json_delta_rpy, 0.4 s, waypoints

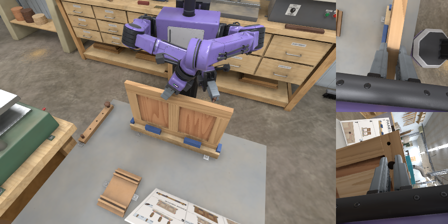R 548 192 292, 94 35 -3, 6 -9 99, 13. L 595 12 311, -6 -47 -88, -99 13 0, 20. Base. Camera 1030 128 752, -61 -16 -78, -24 97 -1

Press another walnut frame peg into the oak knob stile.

{"right": {"position": {"x": 22.7, "y": 44.7, "z": -4.8}, "rotation": {"roll": -5.3, "pitch": -3.6, "yaw": 5.5}, "grip": 0.00}, "left": {"position": {"x": 0.5, "y": -0.3, "z": -1.0}, "grip": 0.00}, "base": {"forward": -0.1, "left": 0.0, "turn_left": 0.0}}
